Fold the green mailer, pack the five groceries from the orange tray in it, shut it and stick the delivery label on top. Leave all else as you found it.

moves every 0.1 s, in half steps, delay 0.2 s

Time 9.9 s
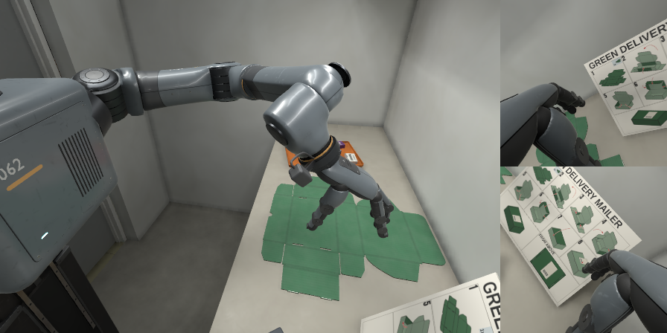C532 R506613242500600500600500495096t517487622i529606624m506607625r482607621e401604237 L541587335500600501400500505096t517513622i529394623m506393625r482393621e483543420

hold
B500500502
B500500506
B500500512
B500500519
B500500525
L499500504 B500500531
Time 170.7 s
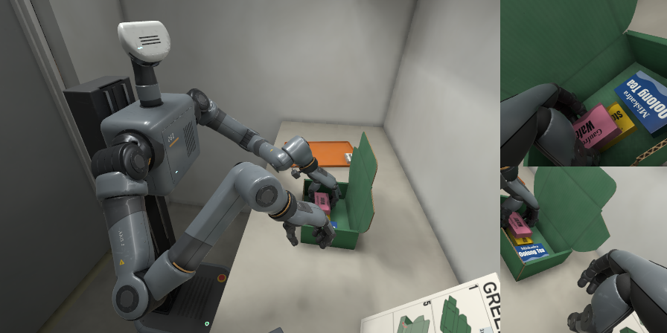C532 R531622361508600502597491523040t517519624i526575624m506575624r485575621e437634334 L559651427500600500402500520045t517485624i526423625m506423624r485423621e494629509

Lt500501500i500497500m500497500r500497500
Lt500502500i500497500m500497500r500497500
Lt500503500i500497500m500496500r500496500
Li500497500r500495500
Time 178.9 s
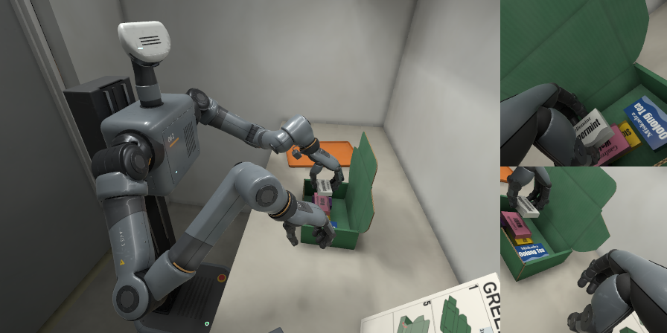C532 R531622362508600502597491523040t517519624i526575624m506575624r485575621e437634334 L558632422500600500402500518040t517482623i526425624m506426624r485427621e501622505

L488530433498502500500
L495552469t500485497i500508499
L499566492
L500568500e486520514
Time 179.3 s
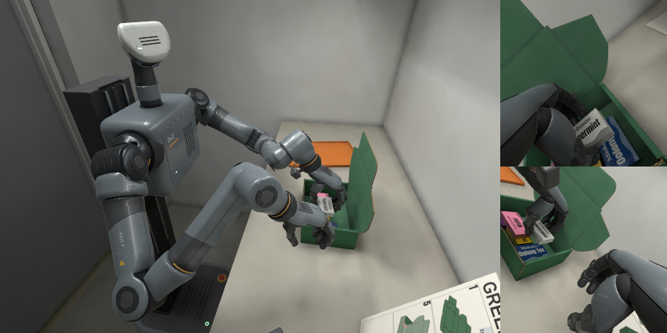C532 R530623361508600502597491523040t517519624i526575624m506575624r485575621e437634334 L555637404500600501402499520040t517482623i526425624m506426624r485427621e504621489

L500556502e490514515
L500538500
L498520500
hold
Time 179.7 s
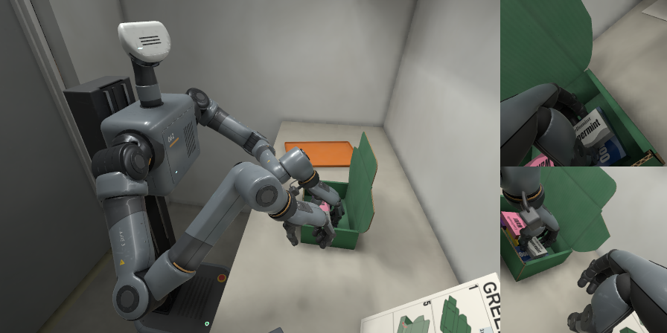C532 R531622362508600502597491523040t517519624i526575624m506575624r485575621e437634334 L555650403500600500402500520040t516482623i526425624m506426624r485427621e501625491

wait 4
L500498502
hold
hold
hold
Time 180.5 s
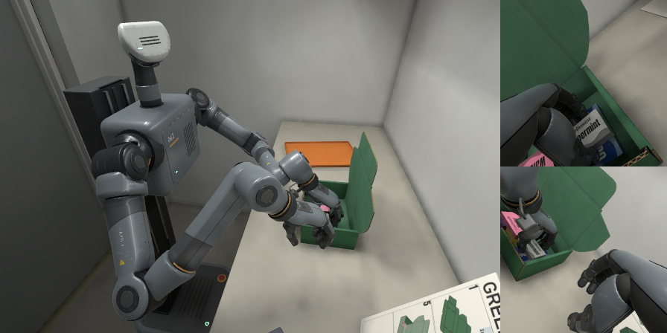C532 R531622361508600502597491523040t517519624i526575624m506575624r485575621e437634334 L555651403500600500402500520040t516482623i526425624m506426624r485427621e501626491

R516458525499508494500t500504500i500496500m500496500r500496500 Lt500492499i500504499m500502499r500501500
R535416552500518488500i500499500m500499500 Lt500501500i500501500m500501500r500501500
R541400563500522484500t500502500i500499500m500499500r500498500 L500494502i500499500m500499500r500499500
R541404563500522484500t500501500i500499500m500499500r500499500 L500484502t500501500i500498500m500498500r500498500
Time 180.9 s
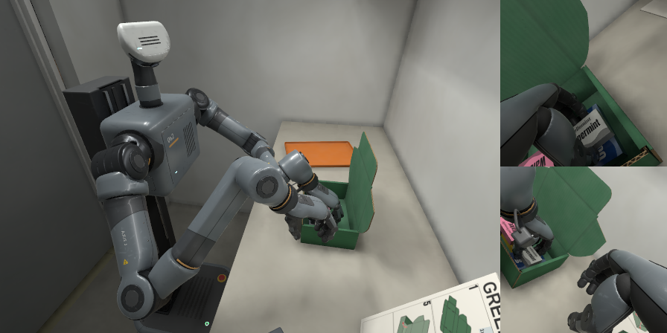C532 R533616365512599502597488519037t517520624i526573624m506573624r485573621e440633334 L554651403500600500402500520041t516483623i526425624m506426624r485427621e501626491

R539404561500522484500t500505499i500497500m500498500 L496442501t500501500i500497500m500497500r500497500
R540406559500520486500t500501500i500501500m500500501 L493406505t500502500i500497500m500497500r500497500
R545410562500520486500t500505499i500498500m500499500 L494404527494498499500t500503500i500497500m500496500r500495500
R551422564500518486500t500498500i500499500 L498426556486494500500r500495500
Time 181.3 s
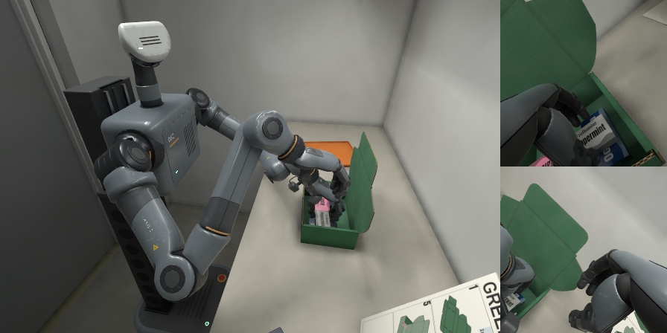C532 R543595378523597499597477502032t517524623i526572624m506572624r485572621e461623337 L554642404500600500402500520045t516485623i526422624m506423624r485425621e502624491

R560440570500516488500 L500452591478492501500e480518578
R572462572500514490500 L503472614471490502500t501500500m500499500e458530601
R584482573502510490500 L504480622469488501500e442536602
R590496574501508492500 L502482622470488499500
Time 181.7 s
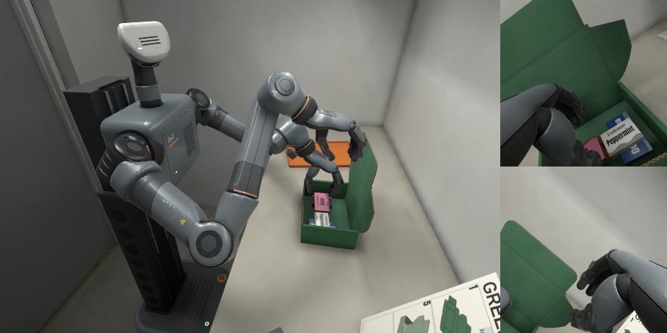C532 R555579392531595495594469489032t517523623i526571624m506571624r485572621e479609345 L554628418500599487401502515051t516487623i527420624m506420624r484420621e501624499

R590506570501508492500 L502482620470488499500
R581512565501506492500 L504480618469488501500
R552528544 L507478614469488501500
R525546520 L512476607470488499500
